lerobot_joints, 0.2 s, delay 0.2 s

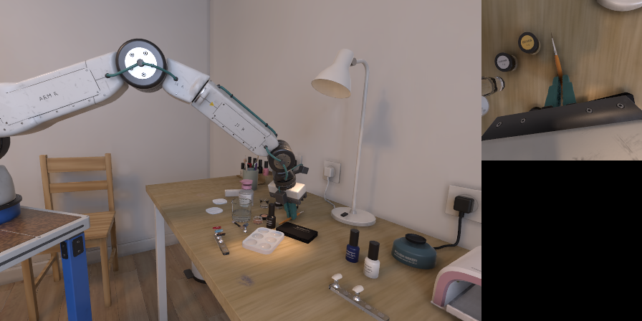R joints 62 60 67 20 36 133, 670 -743 768, 33 -19 -93, -49 -87 0, 6. Camera -126 -770 1079, 95 25 -17, 26 -97 2
{"j1.pos": 61.7, "j2.pos": 60.0, "j3.pos": 66.7, "j4.pos": 19.9, "j5.pos": 35.9, "j6.pos": 133.2, "grip.pos": 5}

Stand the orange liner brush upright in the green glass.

{"j1.pos": 61.3, "j2.pos": 54.0, "j3.pos": 70.7, "j4.pos": 18.2, "j5.pos": 35.5, "j6.pos": 124.9, "grip.pos": 7}
